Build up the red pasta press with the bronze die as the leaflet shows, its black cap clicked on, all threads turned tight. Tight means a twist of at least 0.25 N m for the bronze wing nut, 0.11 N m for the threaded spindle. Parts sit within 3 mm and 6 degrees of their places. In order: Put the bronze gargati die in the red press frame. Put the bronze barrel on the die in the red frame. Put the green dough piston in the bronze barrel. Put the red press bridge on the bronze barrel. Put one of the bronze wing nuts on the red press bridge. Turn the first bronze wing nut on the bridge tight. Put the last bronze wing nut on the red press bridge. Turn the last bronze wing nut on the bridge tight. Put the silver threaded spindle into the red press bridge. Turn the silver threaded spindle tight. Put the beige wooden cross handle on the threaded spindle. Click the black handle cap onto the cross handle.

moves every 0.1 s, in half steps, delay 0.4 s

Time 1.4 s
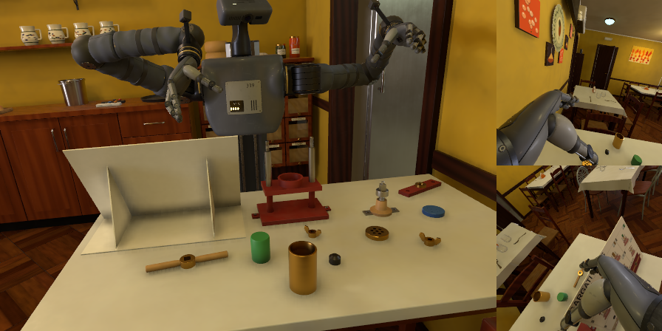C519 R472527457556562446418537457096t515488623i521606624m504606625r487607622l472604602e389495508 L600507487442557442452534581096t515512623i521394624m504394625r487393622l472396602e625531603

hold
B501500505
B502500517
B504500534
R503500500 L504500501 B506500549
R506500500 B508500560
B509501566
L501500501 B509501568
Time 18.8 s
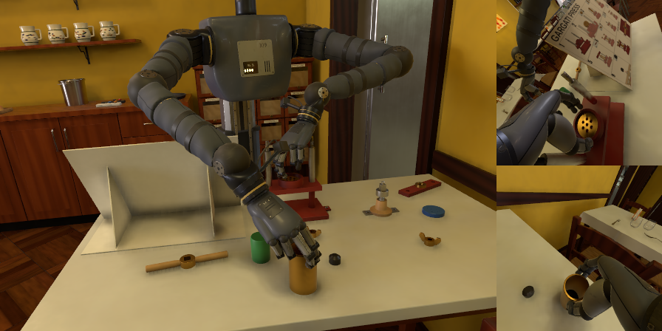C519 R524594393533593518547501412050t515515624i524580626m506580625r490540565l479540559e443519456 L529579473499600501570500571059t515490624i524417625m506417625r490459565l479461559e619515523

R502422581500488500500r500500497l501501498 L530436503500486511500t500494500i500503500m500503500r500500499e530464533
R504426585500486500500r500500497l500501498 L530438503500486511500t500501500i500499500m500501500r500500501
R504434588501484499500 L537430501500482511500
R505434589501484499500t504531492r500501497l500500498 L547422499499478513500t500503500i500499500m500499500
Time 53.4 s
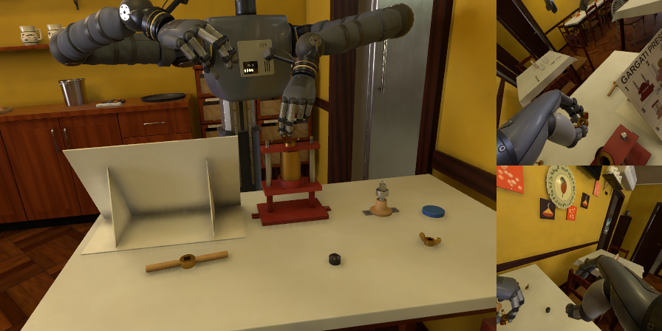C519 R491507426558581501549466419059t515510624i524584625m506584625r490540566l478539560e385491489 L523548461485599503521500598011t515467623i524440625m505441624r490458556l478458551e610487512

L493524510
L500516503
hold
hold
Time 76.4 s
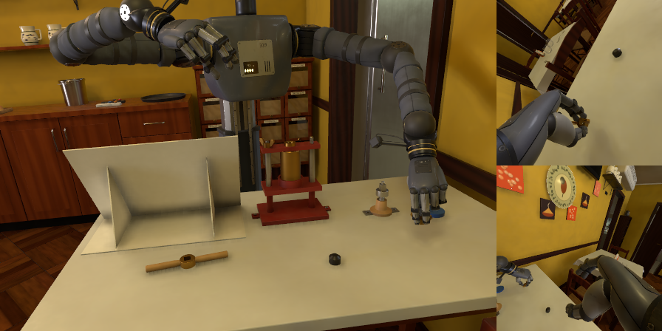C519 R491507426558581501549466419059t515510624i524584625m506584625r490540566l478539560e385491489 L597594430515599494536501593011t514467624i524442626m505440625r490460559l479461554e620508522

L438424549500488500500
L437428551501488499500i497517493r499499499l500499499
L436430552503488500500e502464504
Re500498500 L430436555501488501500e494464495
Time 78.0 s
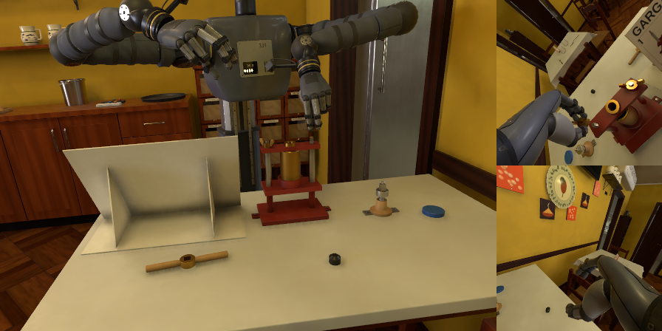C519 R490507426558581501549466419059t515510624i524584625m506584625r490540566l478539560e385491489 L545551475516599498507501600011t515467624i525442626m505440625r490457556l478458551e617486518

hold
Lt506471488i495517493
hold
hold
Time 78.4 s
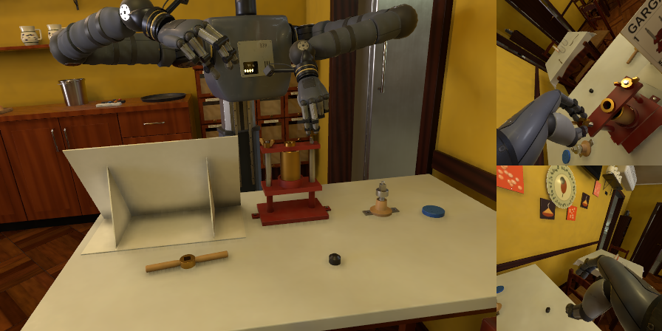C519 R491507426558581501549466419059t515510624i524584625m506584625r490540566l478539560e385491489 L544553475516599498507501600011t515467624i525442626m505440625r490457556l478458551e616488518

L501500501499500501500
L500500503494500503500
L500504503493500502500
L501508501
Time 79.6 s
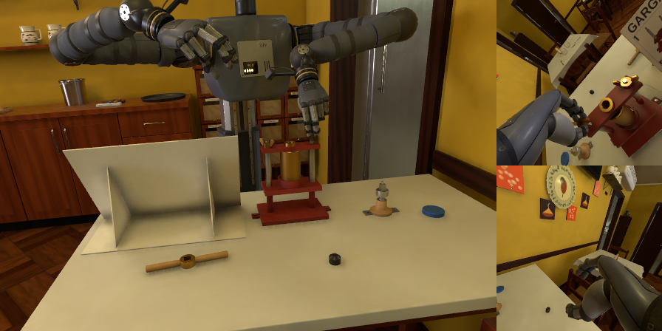C519 R490507426558581501549466419059t515510624i524584625m506584625r490540566l478539560e385491489 L544555475515599494507505600011t516467624i523441626m505441625r490457556l478458551e617490518

L500500497500500500500
L500500500
L500504500501500499500
hold
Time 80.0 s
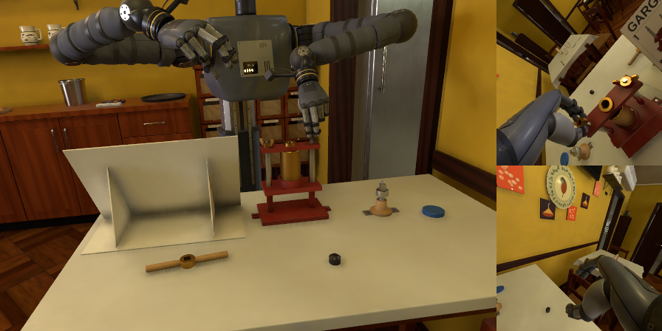C519 R491507427558581501549466419059t515510624i524584625m506584625r490540566l478539560e385491489 L544556475514599494507505600011t515467624i523442626m505441624r490457556l478458551e617491518

hold
hold
hold
L500502503503502500500
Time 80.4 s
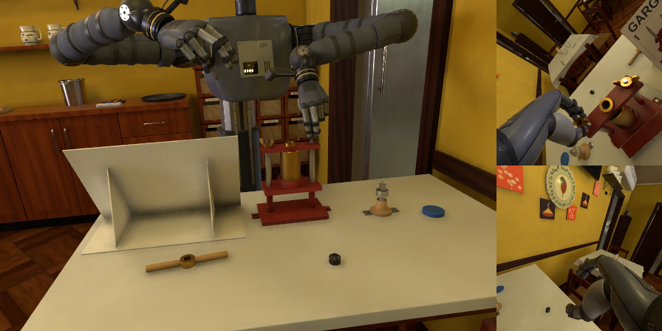C519 R490507426558581501549466419059t515510624i524584625m506584625r490540566l478539560e385491489 L544556475515599494507505600011t515467624i523442626m505441624r490457556l478458551e617491518

hold
L501502501
L503502500
L503502503
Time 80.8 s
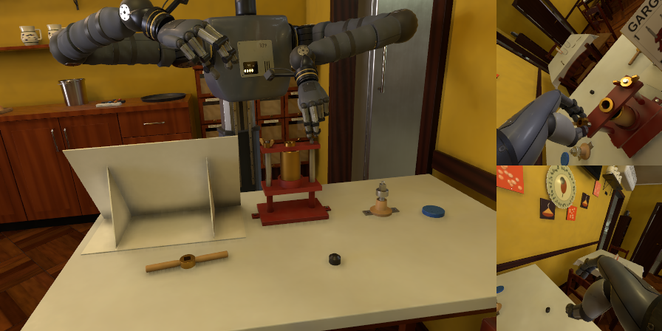C519 R490507426558581501549466419059t515510624i524584625m506584625r490540566l478539560e385491489 L544556475515599494508504600011t515467624i523442626m505441624r490457556l478458551e617491518

L502502504
L499504504
L496504504
L494504500
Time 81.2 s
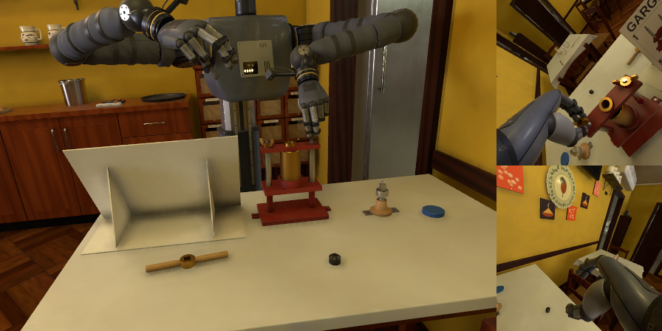C519 R490507426558581501549466419059t515510624i524584625m506584625r490540566l478539560e385491489 L544556475515599495508504600011t515467624i523442626m505441624r490457556l478458551e617491518

L494504497
L498504496
L505502494
L507500498
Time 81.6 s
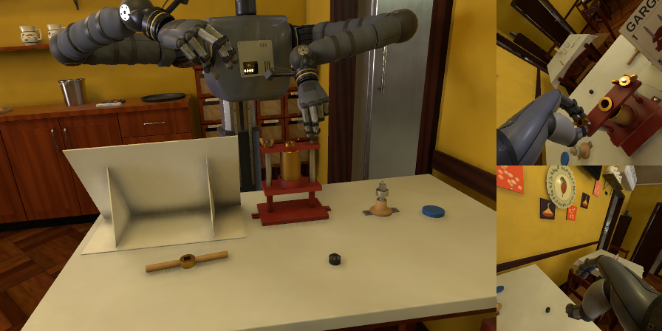C519 R491507426558581501549466419059t515510624i524584625m506584625r490540566l478539560e385491489 L544556475515599495508504600011t515468624i523442626m505441624r490457556l478458551e617491518

L507500501
L507502504
L505502507
L500502506t501471488m501511495
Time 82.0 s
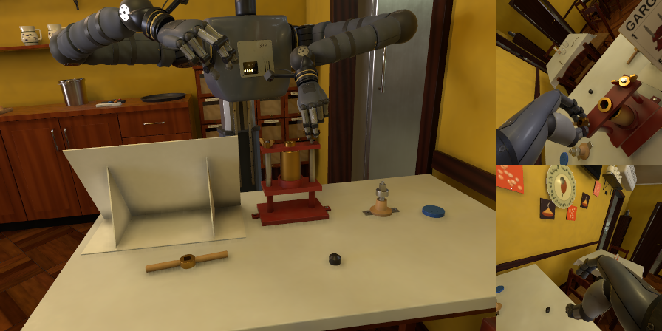C519 R490507426558581501549466419059t515510624i524584625m506584625r490540566l478539560e385491489 L544556475515599495508504600011t516468624i523442626m505441624r490457556l478458551e617491518

L496502504
L496502502
L496500496
L500500494m499513494
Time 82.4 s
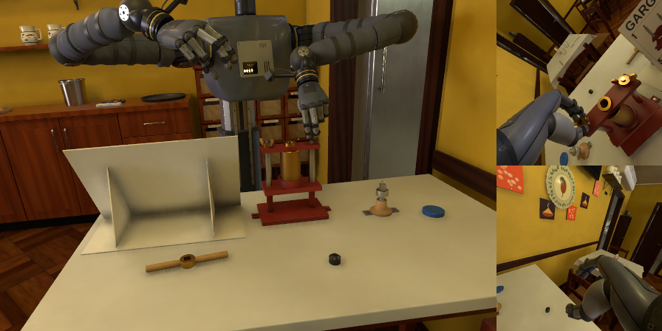C519 R490507426558581501548466419059t515510624i524584625m506584625r490540566l478539560e385491489 L544557475515599495508504600011t517467624i523441626m505441624r490457556l478458551e618492518

L504500496
L504502498
L504506501
L503508503
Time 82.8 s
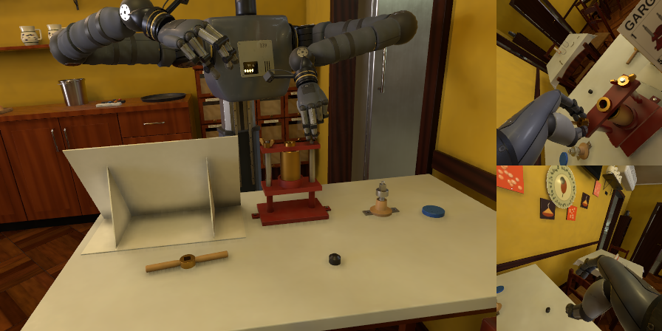C519 R491507426558581501549466419059t515510624i524584625m506584625r490540566l478539560e385491489 L544557475515599495508504600012t514467624i523442626m506440625r490457556l478458551e617492517

L501508501
L503506500
L503502500
Lt504471488i497517493
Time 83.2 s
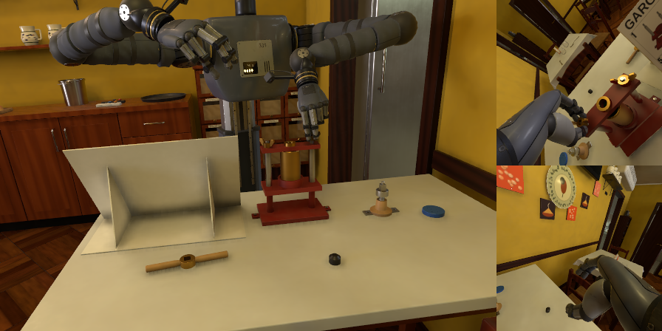C519 R490507426558581501549466419059t515510624i524584625m506584625r490540566l478539560e385491489 L544558475515599495508504600011t514467624i523442626m505440625r490457556l478458551e617493518

hold
Lt503476491i498514495m500510495
Lt501491497i499505498m500504498
Lt500501500i499499500m500499500
Lt500502500i499498500m500498500
Lt500503500i499497500m500497500
Lt500503500i499496500m500496500
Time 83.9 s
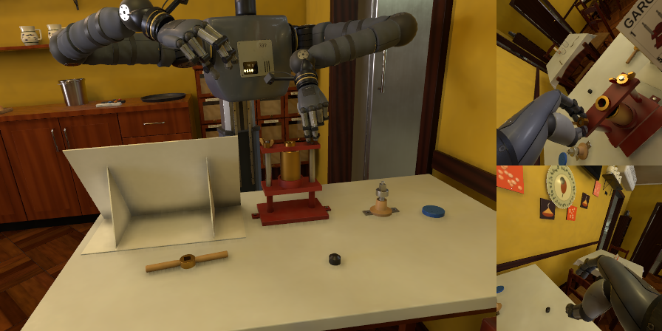C519 R490507426558581501549466419059t515510624i524584625m506584625r490540566l478539560e385491489 L544559475515599495508504600012t515467624i524442626m505440625r490457556l478458551e617493518

Lt500508499i500489499m500491500r500501502l500501501
Lt500505500i500490499m501494501r500502506l501502506
Li500494499r500502504l500502504
Li501500500r500501507
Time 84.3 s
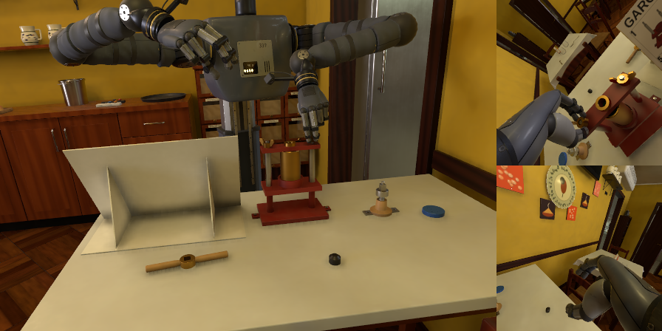C519 R490507426558581501549466419059t515510624i524584625m506584625r490540566l478539560e385491489 L544559475515599495508504600019t515471624i523437626m505437625r490457556l478458551e617493518

L500500500501500501500t500503500i500498500m501497500r500501505l501501503
L500498500503500508500t500509500i500493500m500491500r500501505l501501503
L503498500505500515500r500500502
L506498500507500520500m500494500r500500501l500500502
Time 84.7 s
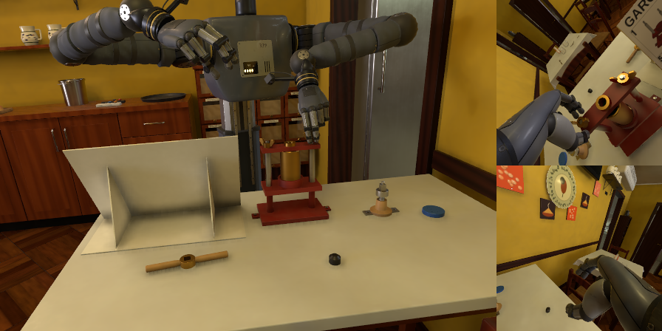C519 R491507426558581501549466419059t515510624i524584625m506584625r490540566l478539560e385491489 L544559475515599495508504600032t515476624i523429625m506431626r490459560l478460555e617493518

L504496498508500518500e522500526
L504492496503500511500
L502488491
L502490489
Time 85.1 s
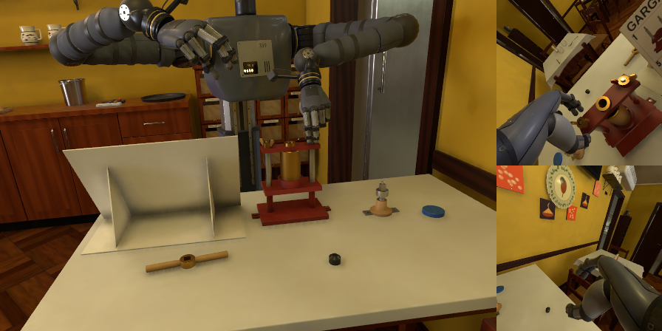C519 R490507426558581501549466419059t515510624i524584625m506584625r490540566l478539560e385491489 L544559475505600499508501600047t515484624i523422625m506422626r490460566l479461558e621494522

L505494486
L522498482
L536500476501500501500
L524500462e500492503
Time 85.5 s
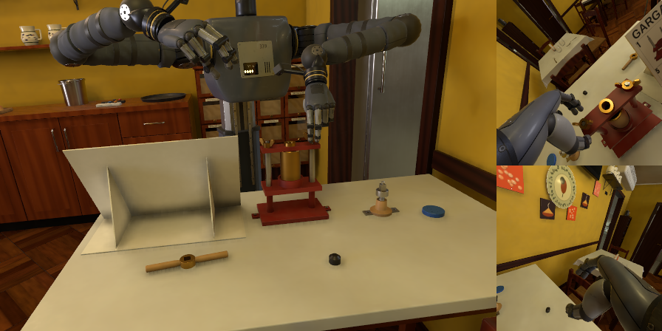C519 R491507426558581501549466419059t515510624i524584625m506584625r490540566l478539560e385492489 L545557474500600500508500600048t515485624i523422625m506422626r490460566l479461559e623494524

L499500450
L471502455
L452502470
L448502498t502496500
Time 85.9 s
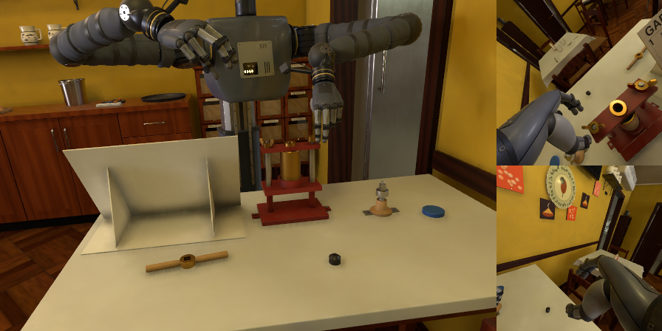C519 R491507426558581501549466419059t515510624i524584625m506584625r490540566l478539560e385492489 L550556469500600501508499600048t515485624i523422625m506422626r490460566l479461559e624493527

L450500525t504495500
L468500547
L493500558t505500500e510494509
L522500553t504503501
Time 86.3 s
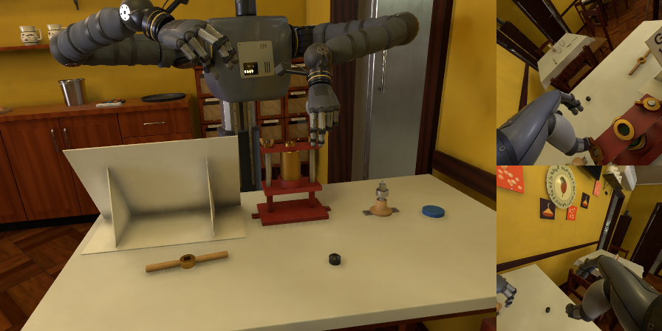C519 R491507426558581501549466419059t515510624i524584625m506584625r490540566l478539560e385492489 L542557462500600501508499600050t511486624i523422625m506421626r490460566l479461559e617493518

L544500535t502504501
L554502509t499505501
L553500481t497504500
L535500459t496504500
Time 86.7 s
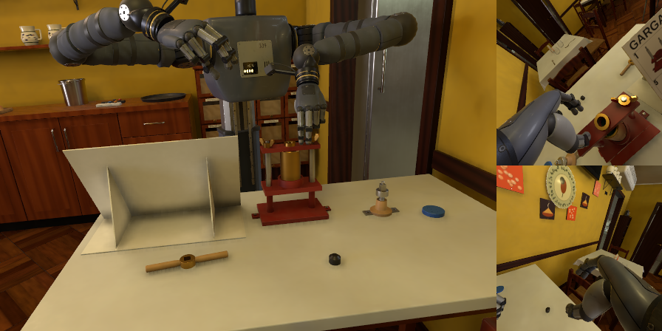C519 R490507426558581501549466419059t515510624i524584625m506584625r490540566l478539560e385491489 L538557471500600501508499600044t517480624i523422625m506421626r490460566l479461559e617493518

L512500446t495502499
L484500447t495499499e472494466
L461502459t496496499
L448500485t498493500
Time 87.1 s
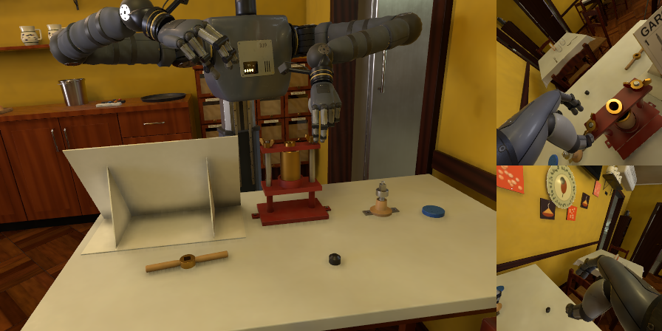C519 R491507426558581501549466419059t515510624i524584625m506584625r490540566l478539560e385491489 L549557471500600501508499600050t519486625i523422625m506421626r490460566l479461559e624493526

L445500512t501492500
L459500539t504493500
L477500555t506497501
L491500543t506501501
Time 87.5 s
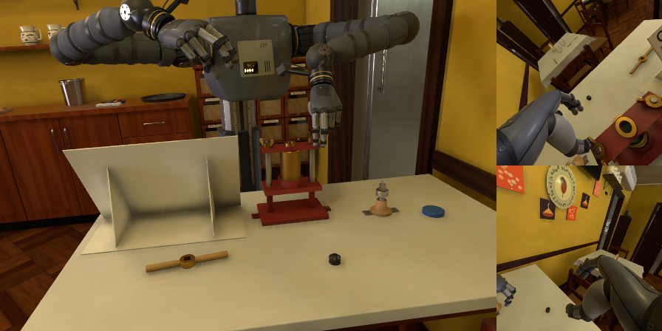C519 R491507426558581501549466419059t515510624i524584625m506584625r490540566l478539560e385491489 L545557461500600501508499600053t511490624i523422625m506421626r490460566l479461559e620492521

Lt505504501
Lt503504500
Lt501504500
L503500503t499503500
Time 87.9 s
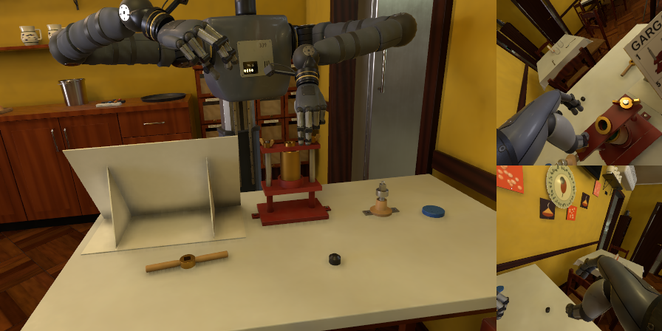C519 R490507426558581501549466419059t515510624i524584625m506584625r490540566l478539560e385491489 L537557469500600501508499600043t515480624i523422625m506421626r490460566l479461559e616494517

L518500516t498502500e515492516
L537500528t497502500
L552500518t496502500
L556500495t495502500
